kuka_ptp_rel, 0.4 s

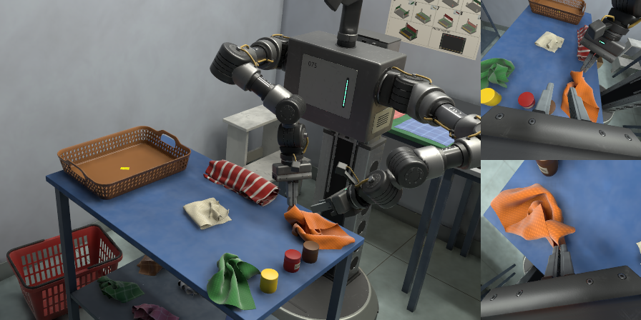R joints 100 -11 -110 102 -56 -6 -36, 412 115 73, 11 23 -97, 85 -52 -3, 2. L joints 95 63 -104 103 -41 37 53, 500 268 168, 0 -79 -62, -100 0 -1, 29. Torso joints 703. Base. Camera 1591 918 947, -67 -58 -47, -68 73 7

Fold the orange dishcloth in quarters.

R: PTP_REL {A1 4.93, A2 6.06, A3 6.21, A4 5.39, A5 -0.12, A6 3.67, A7 0.92}
R: GRIP(0.0)
